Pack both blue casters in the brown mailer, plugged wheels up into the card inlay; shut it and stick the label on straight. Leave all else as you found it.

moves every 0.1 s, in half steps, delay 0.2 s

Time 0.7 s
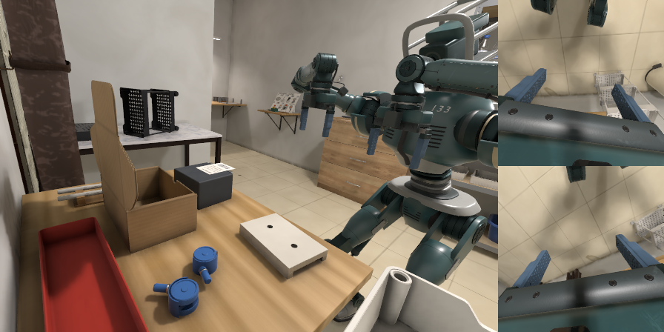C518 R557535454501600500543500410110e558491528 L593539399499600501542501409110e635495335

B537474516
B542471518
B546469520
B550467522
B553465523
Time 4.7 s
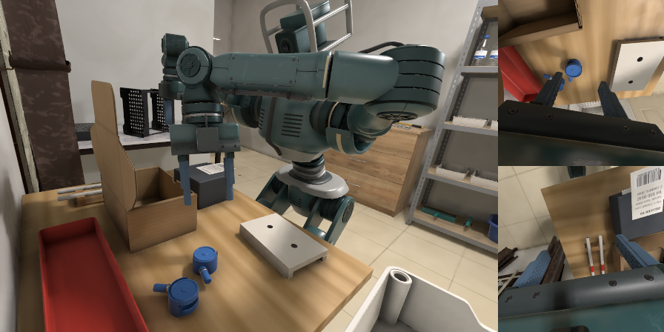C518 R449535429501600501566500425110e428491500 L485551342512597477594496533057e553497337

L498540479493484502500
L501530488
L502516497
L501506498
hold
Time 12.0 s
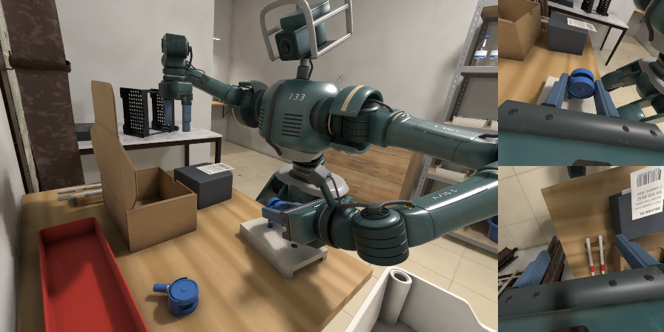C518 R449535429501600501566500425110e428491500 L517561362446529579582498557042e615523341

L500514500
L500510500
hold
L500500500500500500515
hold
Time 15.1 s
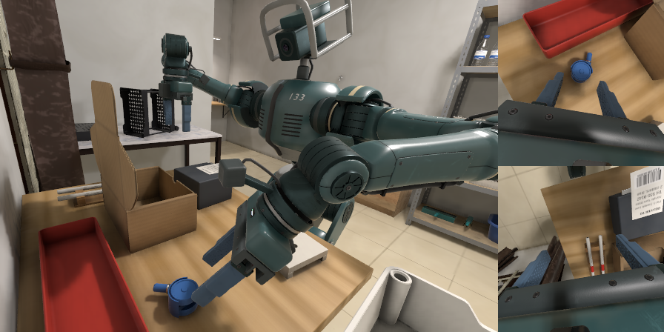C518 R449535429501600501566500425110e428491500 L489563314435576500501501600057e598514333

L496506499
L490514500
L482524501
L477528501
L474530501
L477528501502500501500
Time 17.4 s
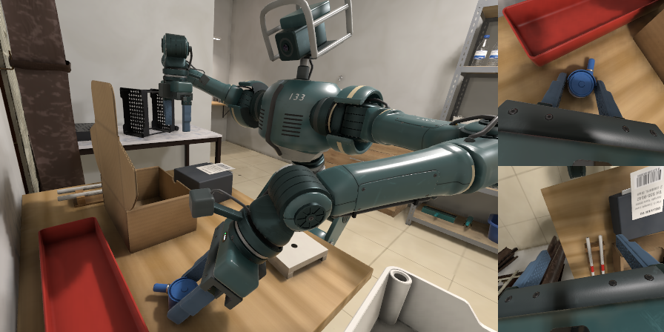C518 R449535429501600501566500425110e428491500 L481573314435576501502500600045e589517331

hold
L500500500500500500497
hold
L500500500500500500497
hold
L500500500500500500497
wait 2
L504488501
L510472503503498500500
L526456512508494499500
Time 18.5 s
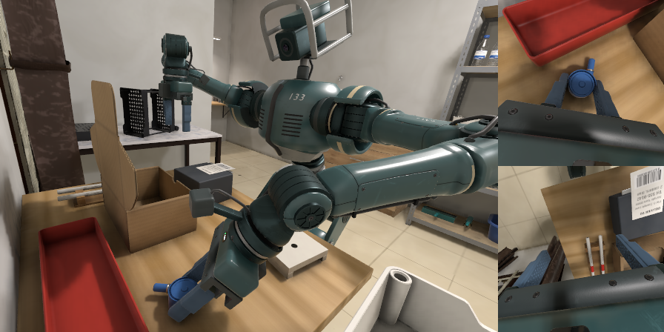C518 R449535429501600501566500425110e428491500 L481573314435576501502500600042e589517331

L541448525516488495500
L557454544528478493500
L570466561540470489500e566486521
L585474574549462487500
L591470582555460486500
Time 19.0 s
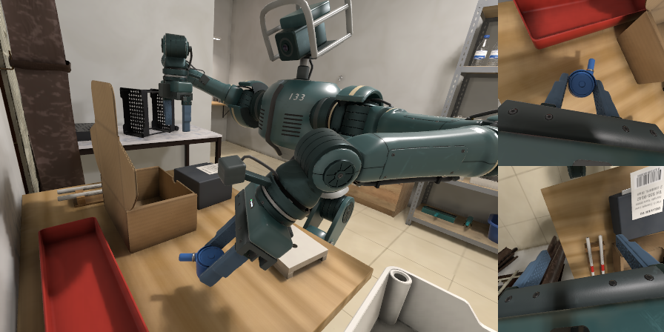C518 R449535429501600501566500425110e428491500 L491562321437578505489485598042e598514333

L597468588558458485500
L597468588559456486500
L597468588559456486500
L597466588559458484500
L598466586559458481500e579538575
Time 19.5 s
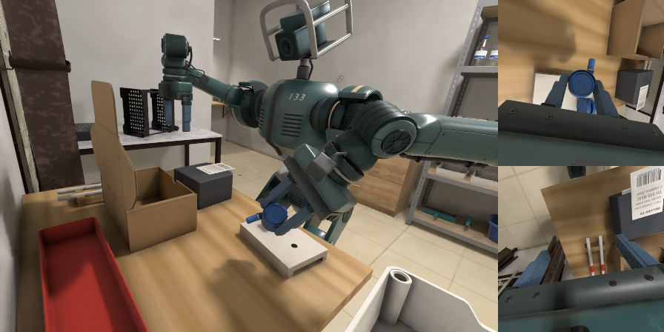C518 R449535429501600501566500425110e428491500 L513554340442579520456449574042e620516344

L600466583557458480500e575544584
L604466578558460475500e568544590
L601470569557462470500e553534583
L566482538556462464500e524510542
L520498503555460461500e496484492
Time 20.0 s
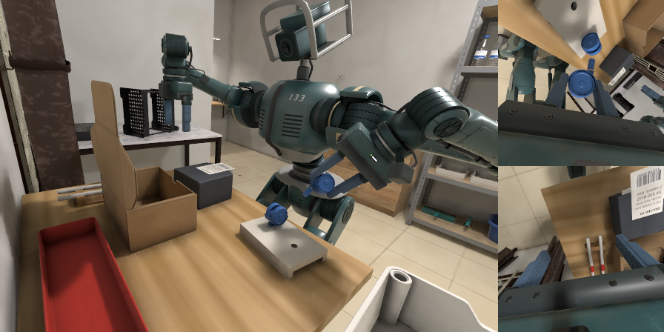C518 R449535429501600500566500425110e428491500 L542545364444573539425435513042e640526364

L469514458554462460500e461460434
L435524430549464459500e433454399
L424526425545468461500
L428526433539472467500
L442526443530476472500
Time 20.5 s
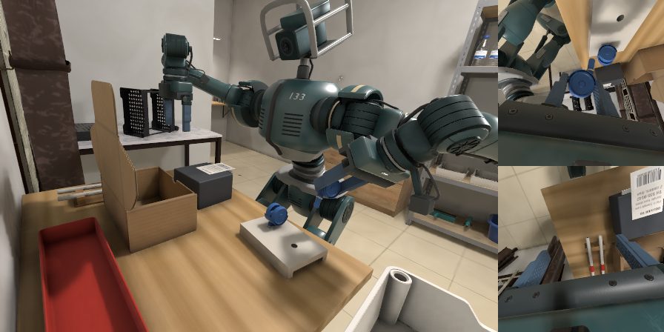C518 R449536429501600501566500425110e428491500 L539547357453569555412472461042e636521359

L456528458523482479500
L476530475513488489500
L490528490
L498518496500498500500
L500508500
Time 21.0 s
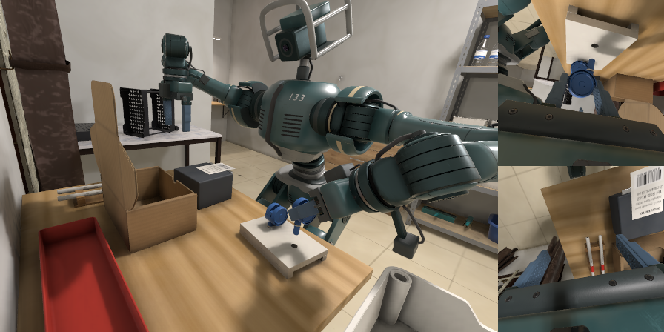C518 R449535429501600501566500425110e428491500 L528554346456564563418499443042e621518344

hold
hold
L500504500
L501510498502502501500
L501514498
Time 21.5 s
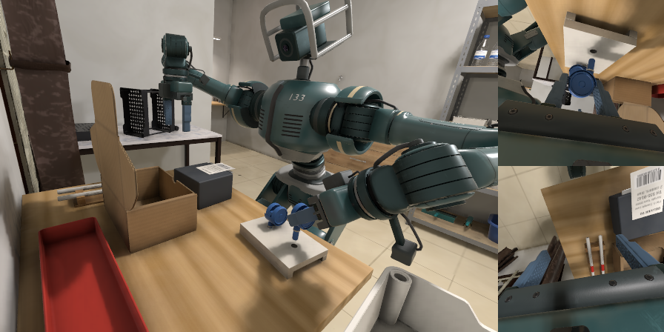C518 R449535429501600501566500425110e428491500 L527556346456564563418499443042e620518344

L501514498
L500514500502500501500
L500514500
L500512500
L500508500
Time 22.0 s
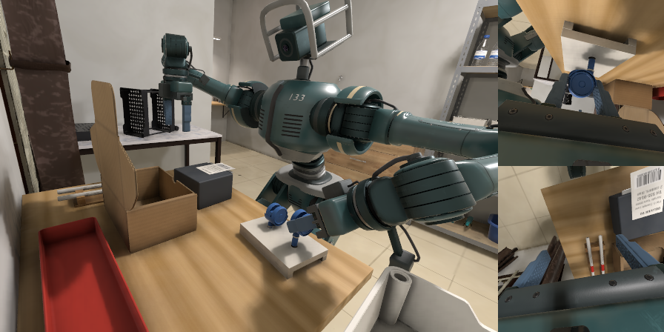C518 R449535429501600501566500425110e428491500 L528559346456563564417499444042e620518344

hold
hold
hold
L500504500
L500508500
L500512500
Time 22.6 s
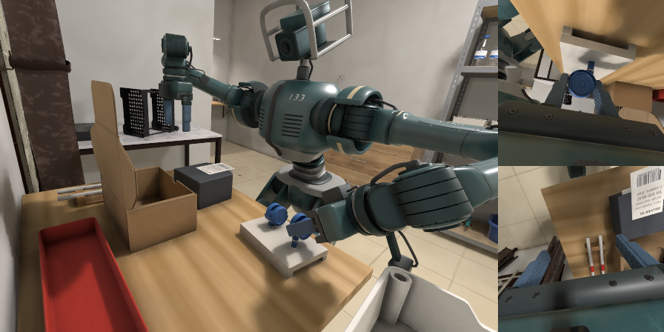C518 R449535429501600501566500425110e428491500 L528561346456563564417499444042e620518344

L500514500
L502512501
L500510500
hold
L500502500500500500515
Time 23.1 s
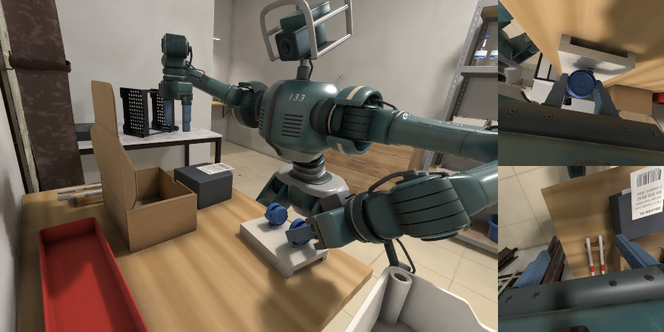C518 R449535429501600501566500425110e428491500 L528564346456563564417499444042e620519344

hold
hold
hold
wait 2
L505488494
L508474486
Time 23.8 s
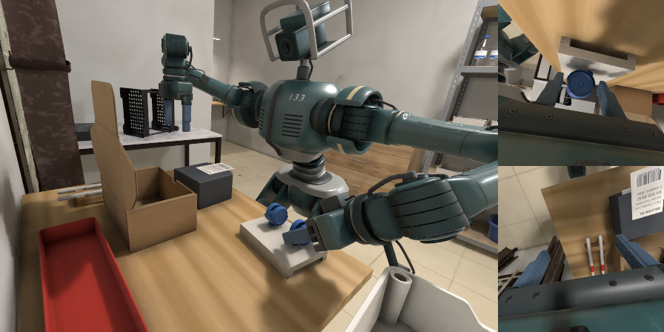C518 R449535429501600501566500425110e428491500 L528565346456563564417499444057e620519344

L507450478502496507500
L499434474507490515505
L476432482511480525500
L455438494514472538506
L437436501521464550500
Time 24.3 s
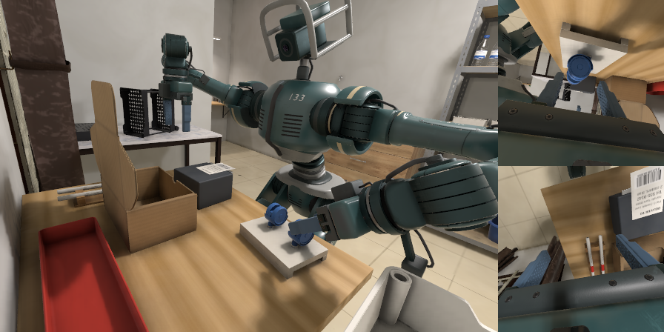C518 R449535429501600501566500425110e428491500 L529555342450559564419496441061e621518345

L430430498523456556505
L429430493528448553500
L433432486531442545507
L443444476536436532500
L455460470540436517506
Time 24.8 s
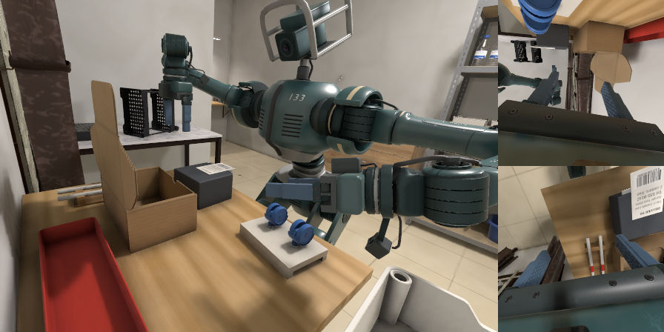C518 R449535429501600501566500425110e428491500 L513537341414519547450481416072e627519350

Re499500502 L473482476535448503500e513512512
L487498483526462494500
L495502486520468493500
L494506488520470490505
L499510492519474484500
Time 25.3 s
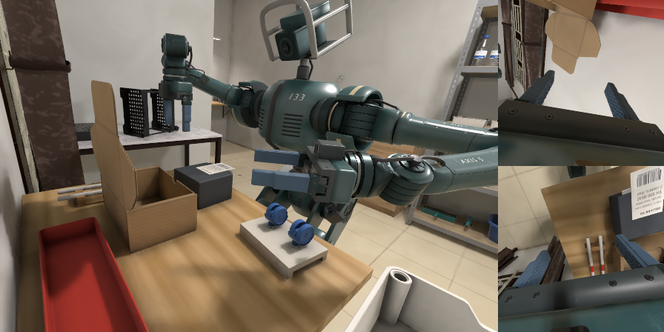C518 R449535429501600501566500425110e428491500 L503529335400500502498505400085e631520353

L506522495518476479500
L513534499519476474500
L516534499518476471505
L522544501522474459500
L531560508530472445505
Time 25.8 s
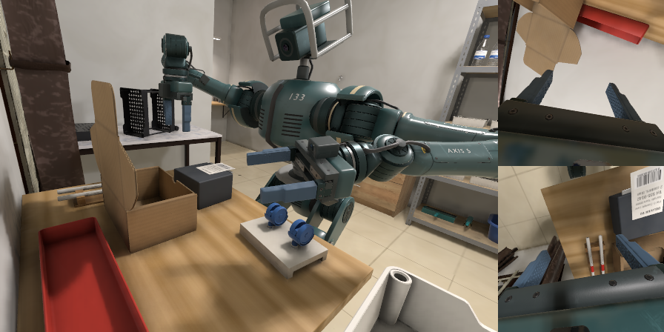C518 R449535429501600501566500425110e428491500 L504533333404517479524520405090e632520354

L537564520531476434500
L539558531529482427505
L538542543527494423500
L536528549525504424503e414470442
L532516548523508430500e412464448
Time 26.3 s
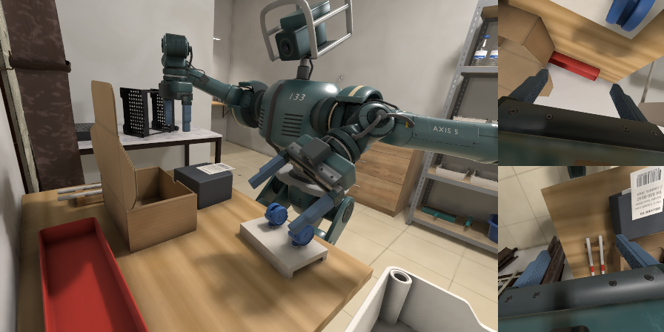C518 R449535429501600501566500425110e428491500 L511546336426561470552523418104e626517348

L527512544520508438500
L523508537517506450500
L519506529513506462500
L513512519509504474500
L507520510503502485500
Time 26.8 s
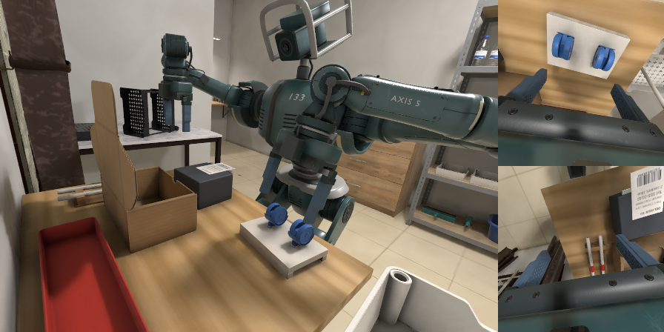C518 R449535429501600501566500425110e428491500 L520552349479597489557503418108e605510336

L504518505502500494500
L502510501
hold
L498500499500500500500
hold
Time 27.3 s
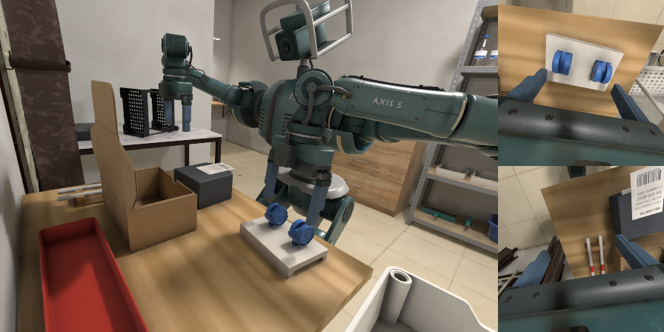C518 R449535429501600501566500425110e428491500 L523555352492599494556499417108e599509334

L498506499
L498514499
L498524499
L498532499
L498538499
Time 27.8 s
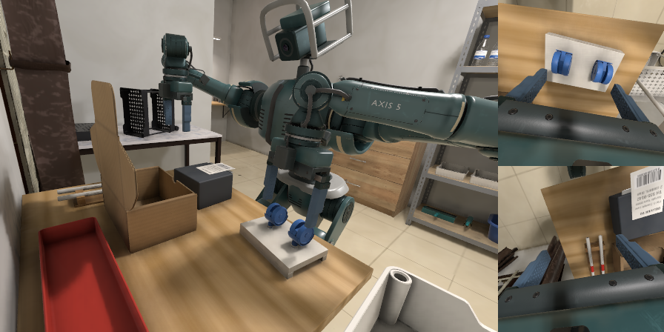C518 R449535429501600501566500425110e428491500 L522556352492599494556499417108e599510334

L499538502
L500532500
L500526500
L500516500
hold
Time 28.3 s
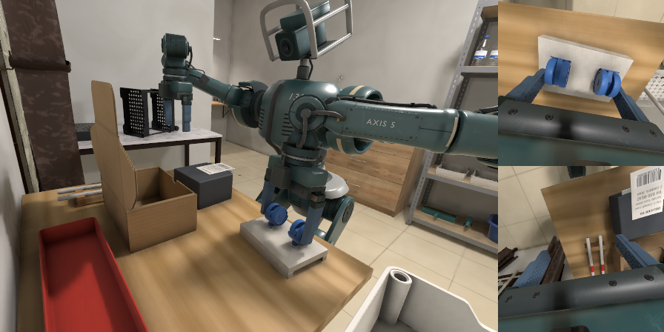C518 R449535429501600501566500425110e428491500 L522566351492599494556499417108e599513334

hold
L500500500500500500497
hold
L500500500500500500497
hold
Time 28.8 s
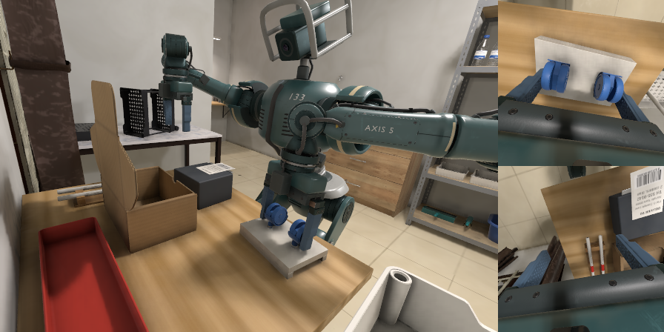C518 R449535429501600501566500425110e428491500 L522568352492599494556499417105e599513334

L500500500500500500497
hold
L500500500500500500497
hold
L498502499500500500497
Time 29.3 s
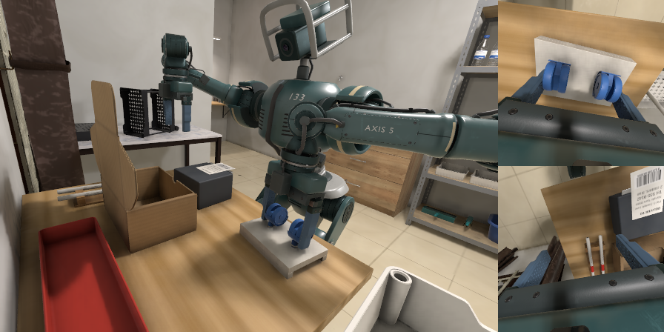C518 R449535429501600501566500425110e428491500 L522568352492599494556499417099e599513334

hold
hold
hold
hold
hold
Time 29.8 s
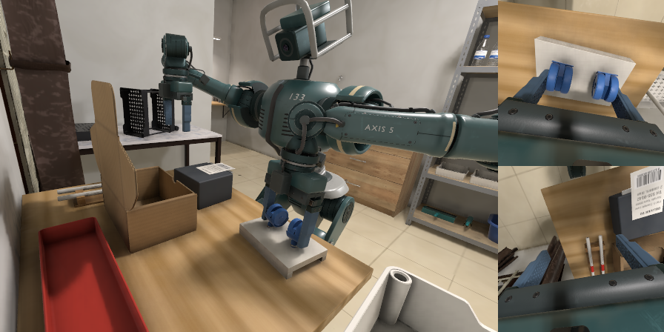C518 R449535429501600500566500425110e428491500 L522568352492599494556500417095e599513334

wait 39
L500490500
L497474500
L488450503e487474498
L474430506
L446420510500498500500
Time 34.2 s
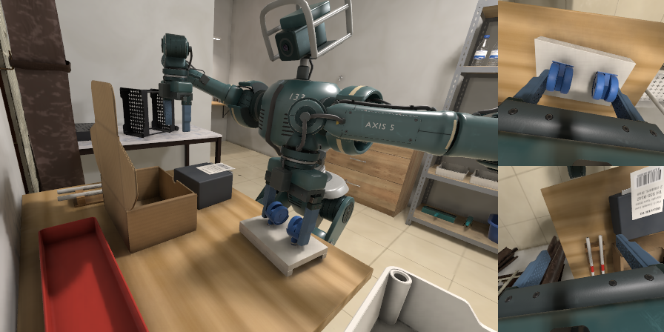C518 R449535429501600501566500425110e428491500 L522565351492599494556500417095e599513334

L419424515500496500500
L401432520500494500500
L392442523500494500500
L386456524500494500500
L384468524500494500500e384466524
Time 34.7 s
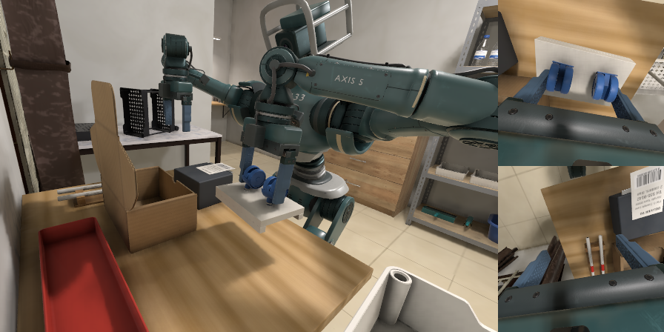C518 R449535429501600501566500425110e428491500 L506547355492599494558499419095e580502332

L381474524e388472532
L379478523500496503500e392478540
L379490523500494503500
L383504521499494502500
L394518519499496502500
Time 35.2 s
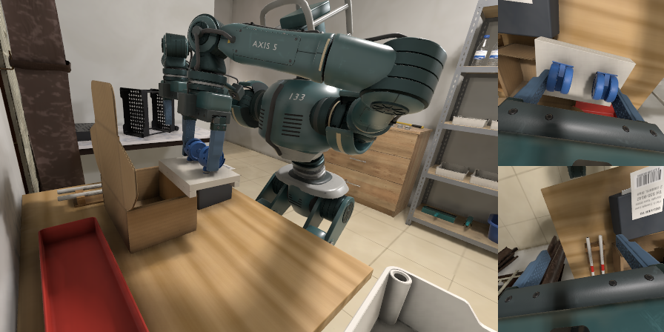C518 R449535429500600501566500425110e428491500 L478538361493600494561499421095e549494339

L411526514499496502500
L440526508
L468522504499498502500
L488514499
L497506498
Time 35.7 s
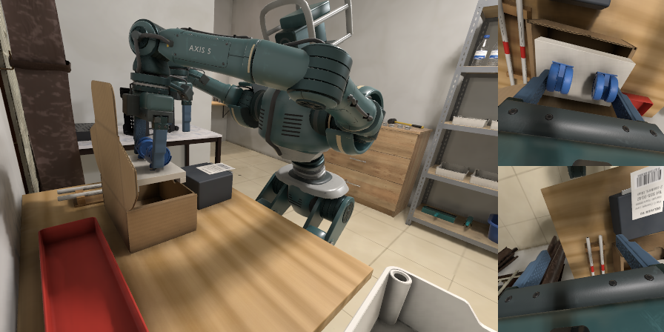C518 R449535429501600501566500425110e428491500 L450541367493600494565500424095e527497352

hold
hold
hold
hold
hold
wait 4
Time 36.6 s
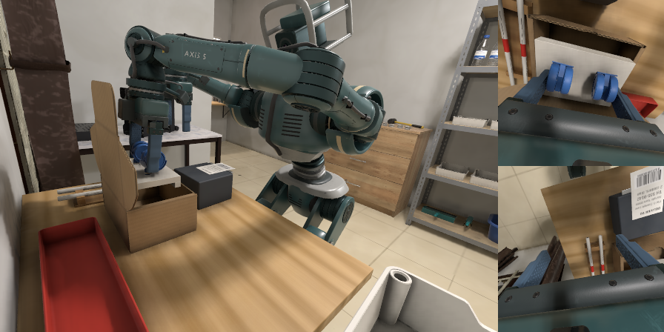C518 R449535429501600501566500425110e428491500 L449543367492600493565500424095e526498352

hold
hold
hold
hold
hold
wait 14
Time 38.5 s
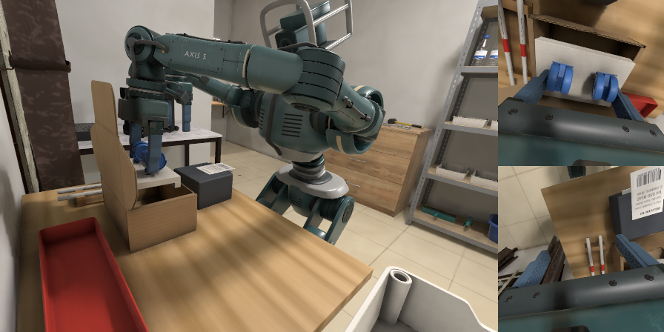C518 R449535429501600501566500425110e428491500 L449543367492600493565500424095e526498352

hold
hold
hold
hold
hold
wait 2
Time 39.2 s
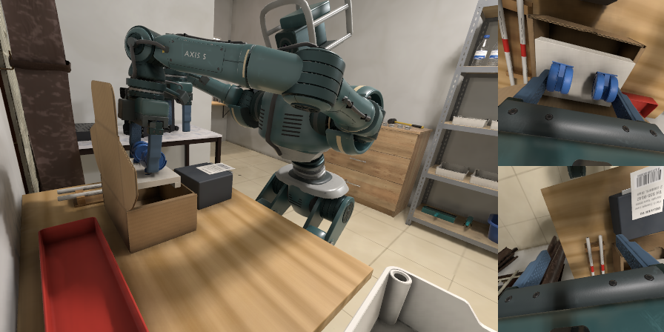C518 R449535429501600501566500425110e428491500 L449543367492600493565500424095e526498352

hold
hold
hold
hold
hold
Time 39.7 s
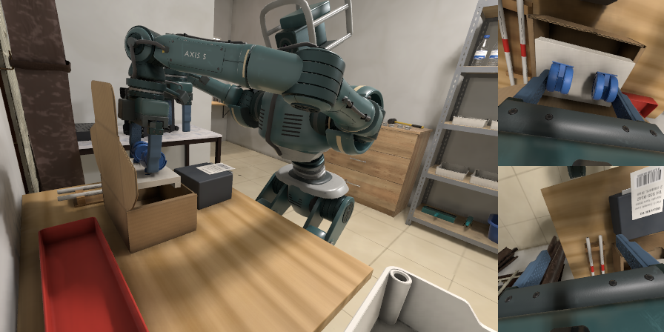C518 R449535429501600501566500425110e428491500 L449543367492600493565500424095e526498352

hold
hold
L502512501501500498500
L500528503502500497500
L502552501e495518496
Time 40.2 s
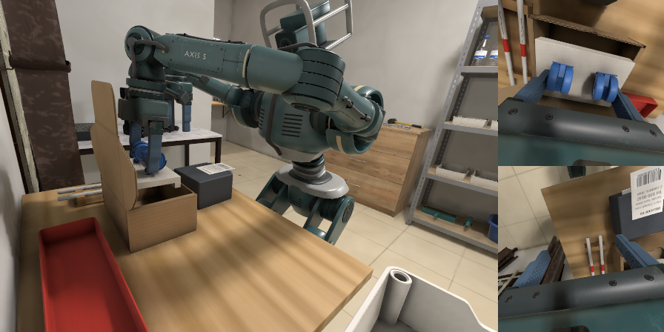C518 R449535429501600501566500425110e428491500 L449543367492600493565500424095e526498352

L500566500
L500572500
L500570500
L502556501
L500538500
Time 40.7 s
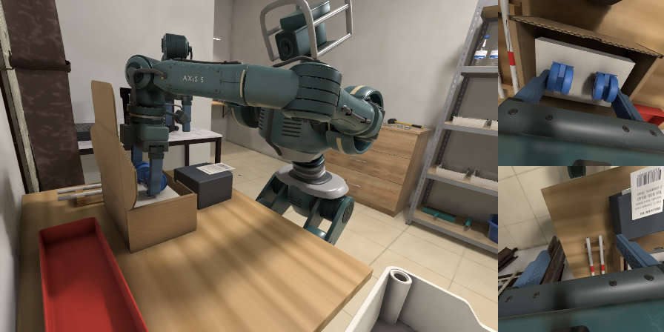C518 R449535429501600501566500425110e428491500 L449556367494600494565500424095e525504351

L499524502
L499518502
hold
L500502500
hold
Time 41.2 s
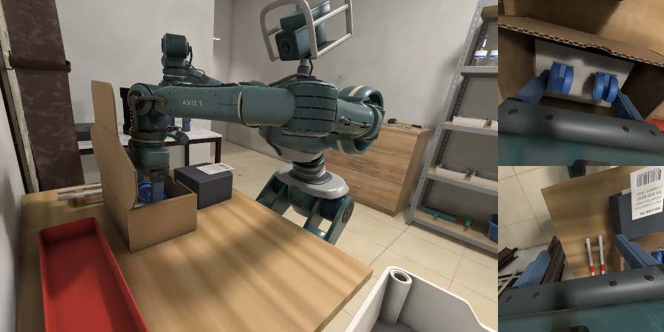C518 R449535429501600501566500425110e428491500 L449567367494600494565500424095e525509350

hold
L500502500501500498515
hold
hold
hold
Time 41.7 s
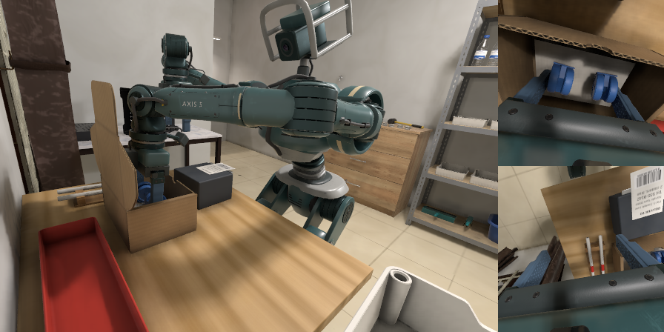C518 R449535429501600501566500425110e428491500 L449567367494600495565500424095e525509350

hold
hold
R496498495500504500500 L502486501
R493498490498510499491 L503470502
R485494479500520497500 L506444505e507466500
R477492471498530496484 L511426505500502500495e509456501
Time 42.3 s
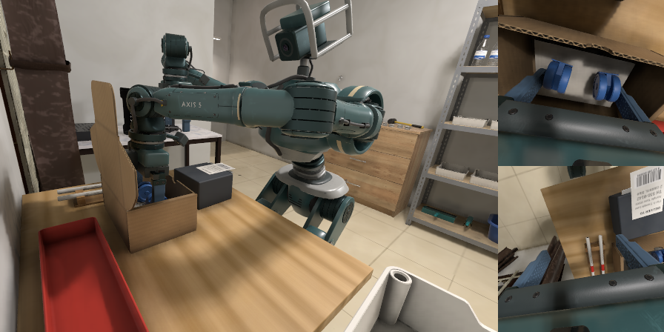C518 R449535429501600501566500425110e428491499 L449567367495600495565500424110e525509350

R469488458496542495500 L528416503500512500500
R459486448495552494484 L550420497502524501489
R451482435496564492500 L577432487503538502500
R444480427497572490479e509484447 L597448479503550502486
R441478422497578490500 L609454476503558502500
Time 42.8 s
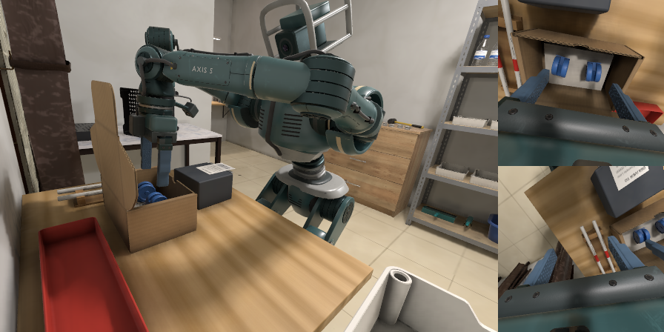C518 R442533419504600497539496408082e428490494 L455548368493600496559500419096e531499348

R440476419498580489479 L612452473504562501484
R441478422498578486500 L597446455503564502500e598496468
R442480423498574486484 L576442434503566502485e583496479
R448482432499568487500 L550438415502564504500
R455484440501558488492 L525440404502562504485
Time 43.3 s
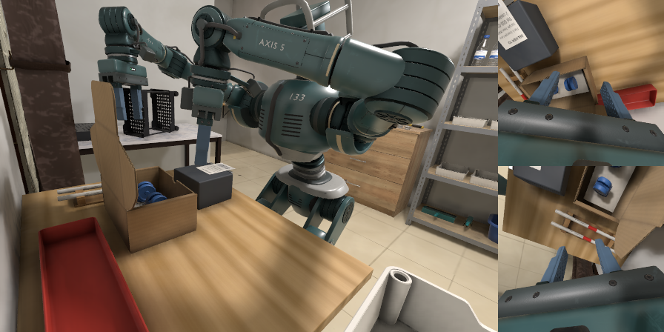C518 R426527399511599491471495404046e431487477 L481534360490599503511504401069e557498335

R464488451501548491500 L478456412500564507500
R473494463500536493500 L433476429500564510486
R483508475500522497500 L404494445499560509500
R492520487501512498500 L394502455499554509492
R499514494500504500500 L406506466499546509500
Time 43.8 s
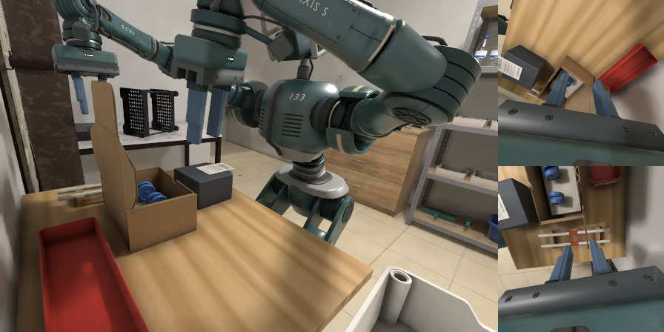C518 R416523385515598486430500428029e438488458 L484521340488599510459505409041e558497335

L426510473498536506500
L452518485496522505500
R500500500 L474524496498510503500
L488518499
hold
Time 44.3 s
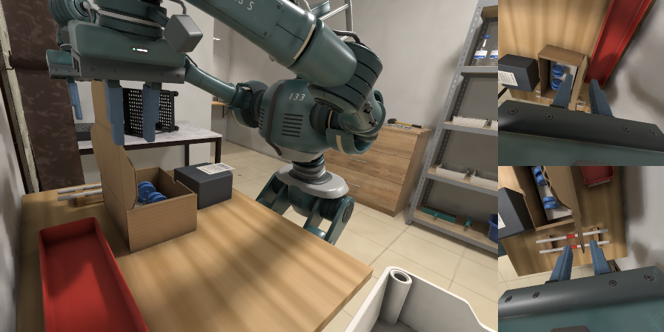C518 R415526383515598485425501434029e438490457 L461523331487598517425501434028e535496346

L499502502
hold
hold
R502510497 L498512503e504498498
R506522495 L496524505
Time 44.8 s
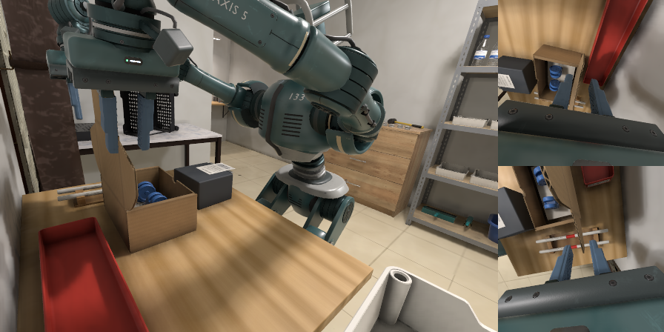C518 R415526383515598485425501434029e438490457 L460525331486598516424500435028e534498346

R508536493 L495536506
R506542492 L495544506
R505538494 L495540506
R504528495 L495530504
R503516500 L498516503
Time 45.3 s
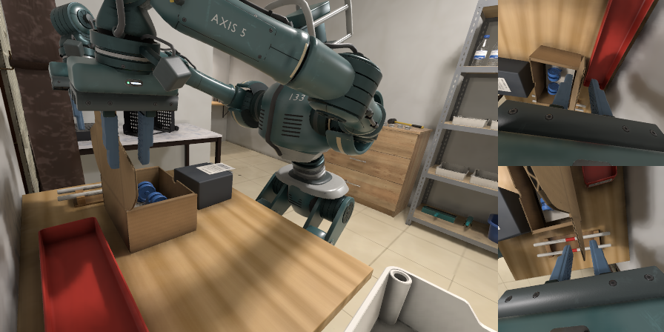C518 R416532381515598485425501434029e437492458 L459532332486598516424500435028e536500344

hold
hold
R500498500500500500497 L500500500500500500497
hold
R501500498500500500497 L500500500500500500497
